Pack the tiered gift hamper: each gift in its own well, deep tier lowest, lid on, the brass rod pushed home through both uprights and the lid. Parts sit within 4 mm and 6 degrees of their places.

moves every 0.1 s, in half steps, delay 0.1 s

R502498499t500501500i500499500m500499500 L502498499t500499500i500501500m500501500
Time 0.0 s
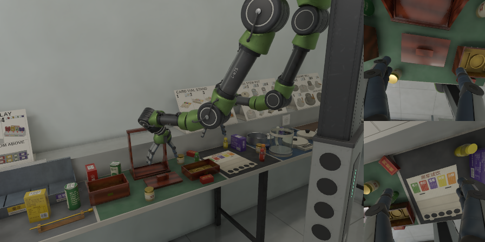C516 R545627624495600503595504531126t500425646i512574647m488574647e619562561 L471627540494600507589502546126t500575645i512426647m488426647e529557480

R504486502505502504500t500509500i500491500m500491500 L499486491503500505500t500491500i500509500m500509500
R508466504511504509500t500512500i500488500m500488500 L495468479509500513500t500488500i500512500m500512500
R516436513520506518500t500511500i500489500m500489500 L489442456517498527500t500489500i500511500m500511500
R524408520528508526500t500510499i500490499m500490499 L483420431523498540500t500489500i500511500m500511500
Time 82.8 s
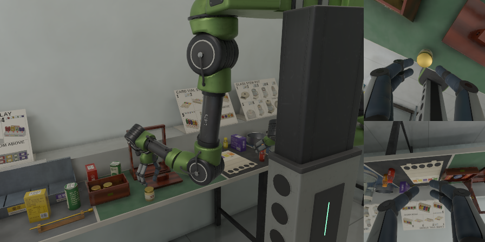C516 R592621543467571562412500453020t500481646i512518647m488518647e675577467 L457639507493599492567510573043t500531646i512471646m488471646e516595447

hold
L499500498
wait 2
L499514498500498500500t500503500i500496500m500496500
L499530498
L499544498i500497500
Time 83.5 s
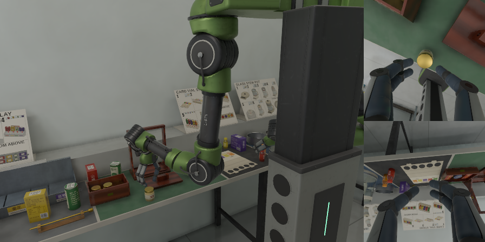C516 R592621542467571562412500453020t500481646i512518647m488518647e675577467 L456641507493599492567510574048t500533646i512468646m488468646e516595447

L500548497
L500544497
L500536497503500500500
L500524497
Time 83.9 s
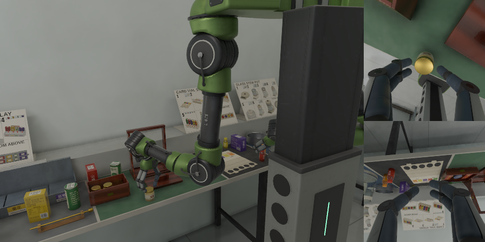C516 R592621542467571562412500453020t500481646i512518647m488518647e675577467 L456648507493599492567510574050t500534646i512467646m488467646e517595446

hold
hold
hold
hold
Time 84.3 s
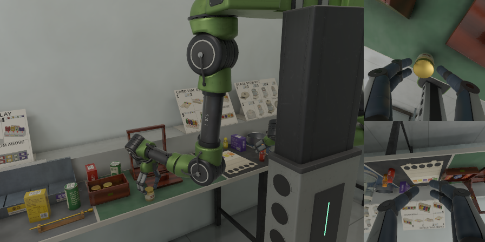C516 R592621542467571562412500453020t500481646i512518647m488518647e675577467 L456649507493600493567510574050t500534646i512467646m488467646e517595446

Lt500495500i500504500m500504500
Li500505500
Lt500494500m500505500
Lt500494500i500505500m500505500
Lt500494500i500505500m500505500
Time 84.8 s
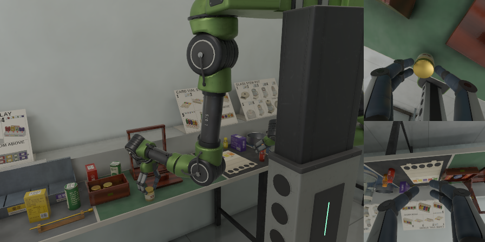C516 R592621542467571562412500453020t500481646i512518647m488518647e675577467 L456649507493600493567510574039t500528646i512472646m488472646e517595446

Lt500497500i500505500m500504500
Li500501500m500500501
Lt500492498i500505499m500504499
Lt500486495i500509497m500509497
Lt500482493i500513496m500513496
L499496498t500484494
L499482498500498500500t500484495i500514497m500514497
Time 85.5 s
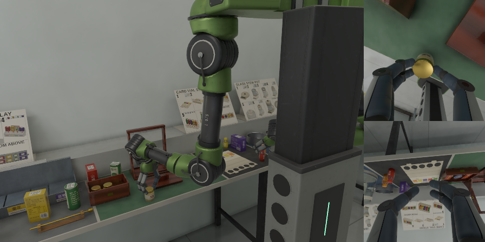C516 R592621543467571562412500453020t500481646i512518647m488518647e675577467 L456650507493600493567510574033t500524645i512474646m488474646e517595446

L497464500500494500500i500514496
L486440505500484500500
L470420514500472500500
L446410524500460500500
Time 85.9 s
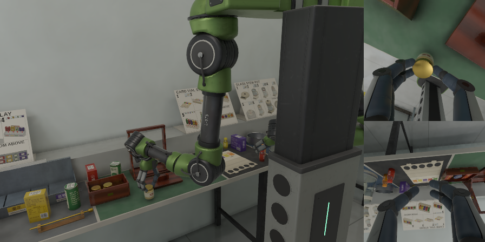C516 R592621542467571562412500453020t500481646i512518647m488518647e675577467 L455644507494600492563510577033t500524645i512474646m488474647e516595447

L424410534500452500500
L407418541500448500500
L396430547500446500500
L388442550500446500500
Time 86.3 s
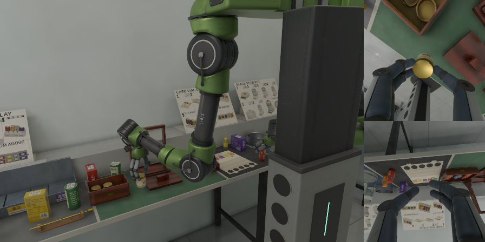C516 R592621542467571562412500453020t500481646i512518647m488518647e675577467 L443630512496600491542510590033t500524645i512474646m488474647e505593454

L384456550501448502500
L393478546500452503500
L408498540500458503500
L434518527501464502500
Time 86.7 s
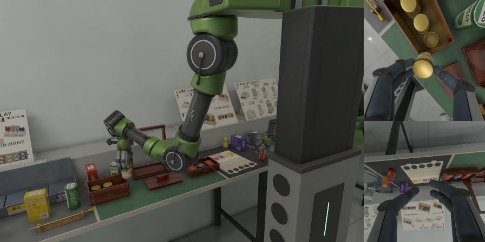C516 R592621543467571562412500453020t500481646i512518647m488518647e675577467 L425625519499599490515510598033t500524645i512474646m488474647e492588462

L458530517501472502500
L480526507
hold
hold
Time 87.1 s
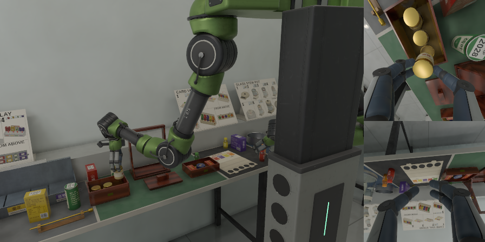C516 R592621543467571562412500453020t500481646i512518647m488518647e676577468 L418629522500599490501510599033t500524645i512474646m488474647e489587464

hold
L502500499
hold
hold
hold
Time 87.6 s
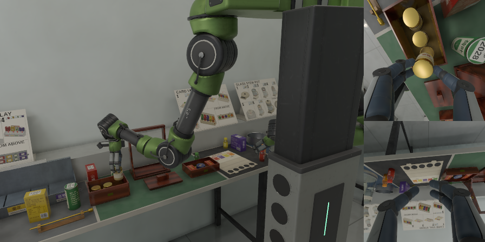C516 R592621543467571562412500453020t500481646i512518647m488518647e676577468 L418629522500599490500510599033t500524645i512474646m488474647e489587464

hold
L502496499
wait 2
L502514499
L502534499500500497500
L502554499499500496500
L502562499499500496500
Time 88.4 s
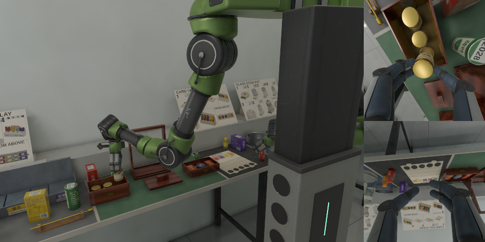C516 R592621543467571562412500453020t500481646i512518647m488518647e676577468 L418632522500599490500510599033t500524645i512474646m488474647e489587464

L500562500
L500554500
L502542499t500485495m500514495
L502532499
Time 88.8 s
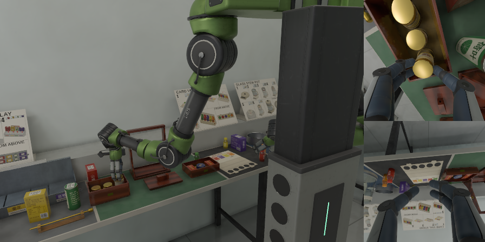C516 R592621543467571562412500453020t500481646i512518647m488518647e676577468 L418642523502599489500511599033t500524645i512474646m488474647e489587464

L502524499
L502520499
L502512499
L502506499
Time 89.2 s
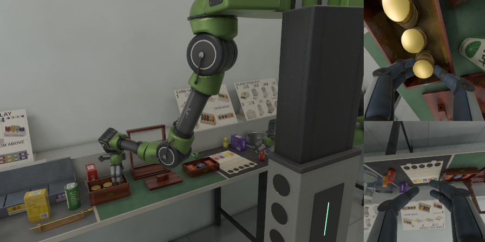C516 R592621543467571562412500453020t500481646i512518647m488518647e676577468 L418646523502599489500511599033t500524645i512474646m488474646e489587464

hold
hold
hold
Lt500489497i500510497m500510497
Lt500496499i500503499m500504499
